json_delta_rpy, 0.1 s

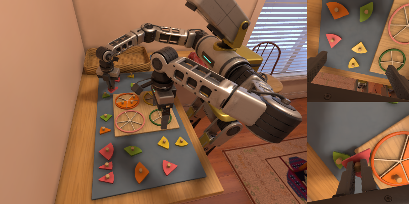R 571 -156 933, -5 -12 -99, -93 36 0, 12. L 400 238 1077, 0 0 -100, 0 -100 0, 110. Base. Camera 531 640 1497, -19 -73 -66, -97 22 4

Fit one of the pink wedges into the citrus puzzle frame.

{"right": {"position": {"x": -6.5, "y": 13.4, "z": -0.2}, "rotation": {"roll": 0.0, "pitch": 0.0, "yaw": -9.2}, "grip": 0.00}}
